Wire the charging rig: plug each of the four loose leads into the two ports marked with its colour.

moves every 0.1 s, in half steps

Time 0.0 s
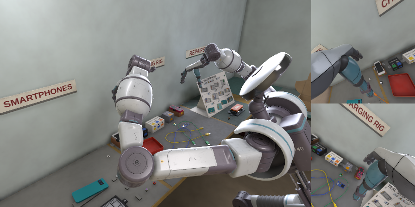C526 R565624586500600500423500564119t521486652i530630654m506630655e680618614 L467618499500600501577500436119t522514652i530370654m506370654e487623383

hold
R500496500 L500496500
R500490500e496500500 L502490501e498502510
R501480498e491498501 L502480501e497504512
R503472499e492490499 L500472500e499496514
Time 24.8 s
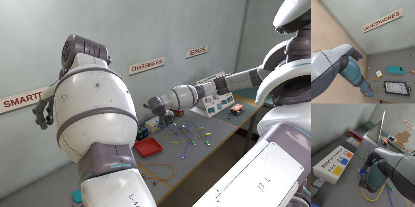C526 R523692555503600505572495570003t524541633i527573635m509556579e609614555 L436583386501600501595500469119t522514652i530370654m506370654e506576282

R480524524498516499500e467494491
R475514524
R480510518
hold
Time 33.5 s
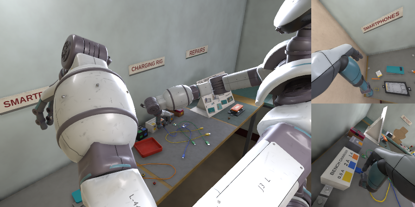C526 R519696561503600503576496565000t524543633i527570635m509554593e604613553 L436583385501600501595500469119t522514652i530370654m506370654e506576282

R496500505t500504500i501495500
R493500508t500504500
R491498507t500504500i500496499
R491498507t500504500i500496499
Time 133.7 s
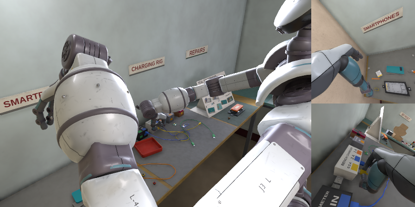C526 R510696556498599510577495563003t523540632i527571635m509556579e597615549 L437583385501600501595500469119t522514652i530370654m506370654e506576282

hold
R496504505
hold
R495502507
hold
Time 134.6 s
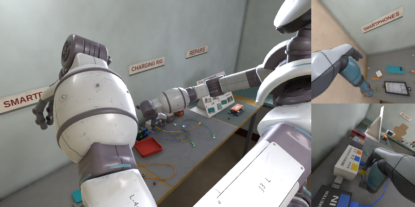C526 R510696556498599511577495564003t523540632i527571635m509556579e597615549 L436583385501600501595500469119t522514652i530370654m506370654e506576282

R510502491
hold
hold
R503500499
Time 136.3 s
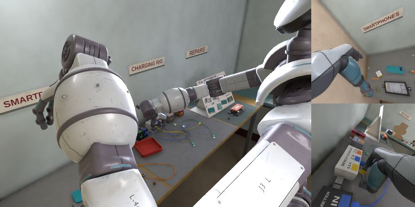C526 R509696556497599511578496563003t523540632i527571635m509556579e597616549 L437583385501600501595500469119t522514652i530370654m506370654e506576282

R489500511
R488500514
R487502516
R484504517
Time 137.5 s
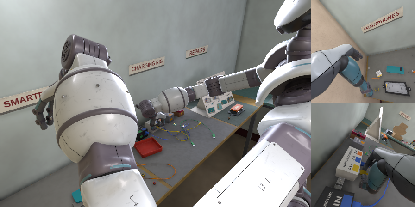C526 R508695556497599512578495563005t522538633i527571635m509556579e596614549 L436583385501600501595500469119t522514652i530370654m506370654e506576282

R504504500496498499500i500502500
R510506497493498497500t500499500
R515506489490496494500t500497499i500504500
R522506483488494491500t500496500i499505501
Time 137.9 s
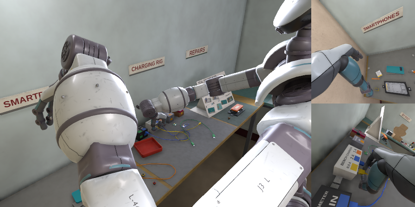C526 R511696555500600507577496564008t522536632i527574635m509556579e597615550 L436583386501600501595500469119t522514652i530370654m506370654e506576282

R519504484488496491500t500497500i499505501
R513502488491498494500t501500500i499506500m500499504
R507500494t501502500i499505500m500500507
R503500497498498499500t501503501i499504500m500500507
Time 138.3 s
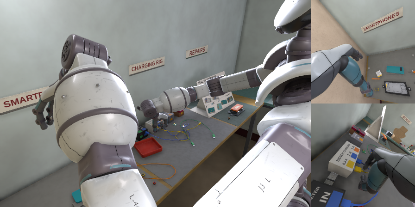C526 R513696552503600503575496566012t523535632i526581635m509555584e598615550 L436583385501600501595500469119t522514652i530370654m506370654e506576282

Rm500500507
Rm500499506
Ri500500501m500499505
R498500499501502498500t500502500i500497500m500500503
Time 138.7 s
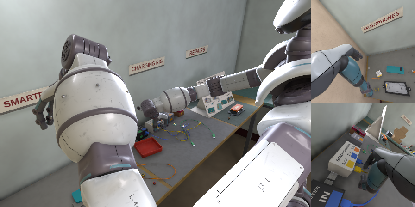C526 R514696552503600503575496566010t523537633i526582635m509554592e598615550 L436583385501600501595500469119t522514652i530370654m506370654e506576282

R496496499t501503500i501495500
R496496499501502498500i501495500
Ri500495500
R500500500500502500500t500502500i500495500
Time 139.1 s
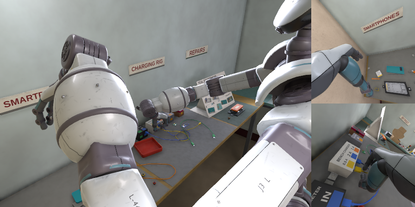C526 R513696552504600503576495565005t524540633i527576635m509555593e597615549 L436583385501600501595500469119t522514652i530370654m506370654e506576282

Rt500502500i501495500
R499500502t500503500i501495500
R497502503t500504500i501495500
R493500506t500504500i500495500
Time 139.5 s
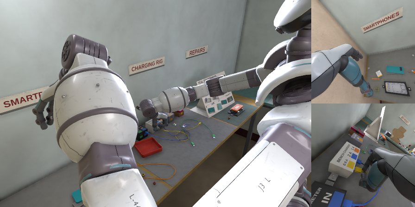C526 R513696553504600503576495565000t524544633i528569636m509555593e597615549 L437583385501600501595500469119t522514652i530370654m506370654e506576282

R490500509t500504500i500495500
R490500509t500504500i501495500
R488500508t500505500i501495499e489492500
R487500512t501505499i501495498
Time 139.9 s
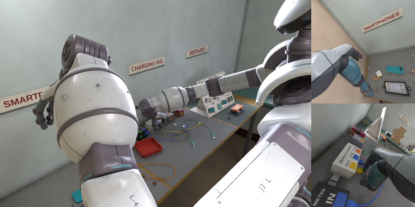C526 R511696554504600503576495565000t523547634i528567637m509555593e596615549 L437583385501600501595500469119t522514652i530370654m506370654e506576282

R486500514t501506499
R483500515t502506499i501494497
R483500515t502507499i501497498
R486500514t502507498
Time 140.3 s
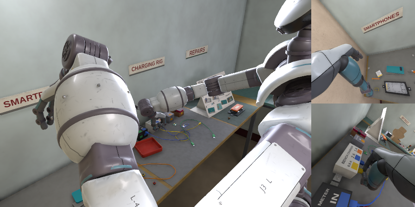C526 R510696555504600503576495565000t521549635i527569638m509555593e594614549 L437583385500600501595500469119t522514652i530370654m506370654e506576282

Rt503504497i501494496
Rt504508495i502489494m500500497
Rt504512493i503485492m500499496
Rt504513493i503484491m500500496
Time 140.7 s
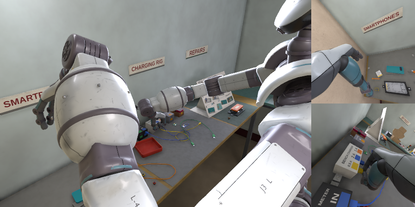C526 R510696555504600503576495565000t522550634i527569637m509554590e594614548 L437583385500600501595500469119t522514652i530370654m506370654e506577282

R490500513i503485491m500500497
R494500509t503506495i501490493m500500499
R495500507t501496498i498500496m500500503
Rt500490499i497507498m500500505
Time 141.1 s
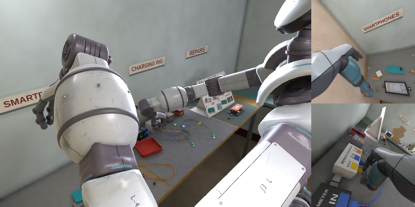C526 R510696555504600503577495564000t523548632i528569635m509554590e595614549 L437583385500600501595500469119t522514652i530370654m506370654e506576281

R499500504t501490501i498509499
R502498501500498500500t502491502i498508500
R509498495
R512498492i499503501
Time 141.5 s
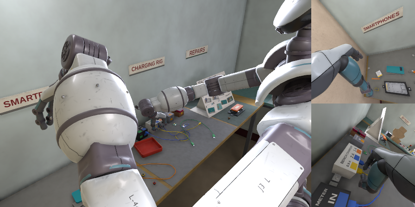C526 R511696554504600504576495565007t525539634i526578635m509554592e595614549 L436583385501600501595500469119t522514652i530370654m506370654e506576282

R511498494t500501500i500499501
R508498497i500498500
R503500497
hold
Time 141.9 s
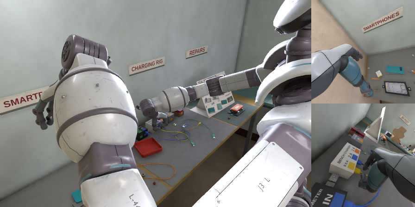C526 R513695553504600503576495565005t524540634i526576635m509554592e597614550 L436583386501600501595500469119t522514652i530370654m506370654e506577282

Rt500501500
hold
R503494499t500496500i500504500
R508484497t500492500i499507500
R519470495500494500500t500491501i499508500
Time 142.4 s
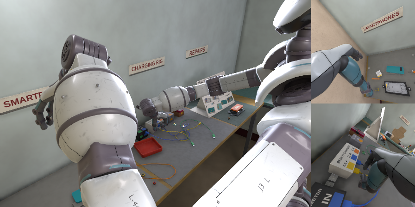C526 R513694553504600503576495565010t524537634i526580635m509554592e598614550 L436583385501600501595500469119t522514652i530370654m506370654e506577282

R536456491500486500500t500494500e538466535
R551450490500476500500e551454544
R556454490500468500500i500501500e562454544
R557466493501462498500
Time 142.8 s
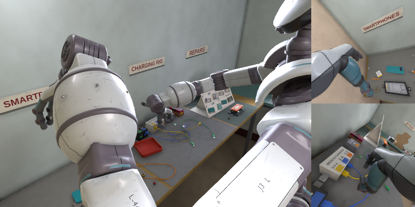C526 R522685551503600504565495575018t524531634i525585635m509554592e607607558 L436583385501600501595500469119t522514652i530370654m506370654e506576282

R556476494501458498500
R556478494498458499500
R558480495498458499500
R560482496500460500500
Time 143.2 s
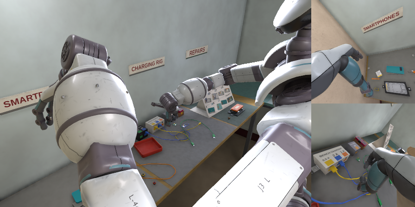C526 R533681550502600505541494591019t524531634i525585635m509554592e622600565 L436583385501600501595500469119t522514652i530370654m506370654e506576282

R564486496500460500500e580460526
R566488496500460500500e585456523
R568490497500458500500
R568492497498458499500
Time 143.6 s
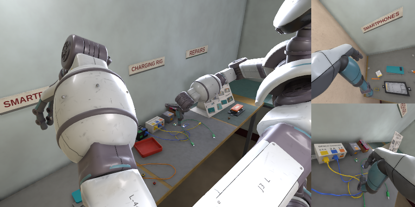C526 R546678550500600506513494599019t524531634i525585635m509554592e639592569 L436583385501600501595500469119t522514652i530370654m506370654e506576282

R572496499498458499500
R572496499500460500500
R572498499500460500500
R570500498500460500500
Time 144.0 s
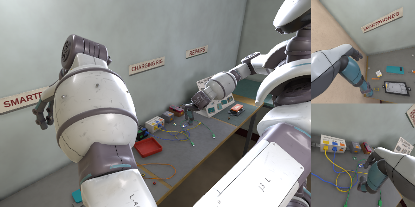C526 R560677549500600506484494598019t524531634i525585635m509554592e659584570 L437583385501600501595500469119t522514652i530370654m506370654e506576281

R569502500500458500500
R569504500499458502500
R569506500499458502500
R565510504499460502500
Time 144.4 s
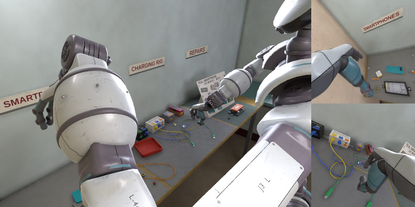C526 R574678549498600506456493589019t524531634i525585635m509554592e680574567 L436583385501600501595500469119t522514652i530370654m506370654e506576282

R559512509499460502500
R553514517500458500500
R548516521500458500500
R545518522497458501500
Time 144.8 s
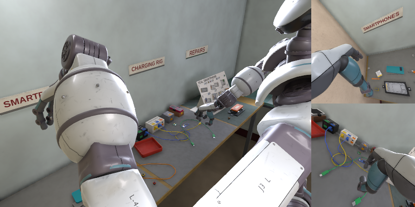C526 R584680551497600506434493575019t524531634i525585635m509554592e695563562 L437583385501600501595500469119t522514652i530370654m506370654e506576282

R545522518497460501500
R545524512499460502500
R543526506499460502500e533474481
R541528499499458502500e531482482
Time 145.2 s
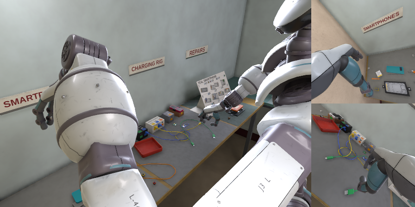C526 R594685553495600505414493550019t524531634i525585635m509554592e703556558 L436583385501600501595500469119t522514652i530370654m506370654e506576282

R538530496497458501500
R537534489497462501500
R532538485500466500500
R525536482500472500500
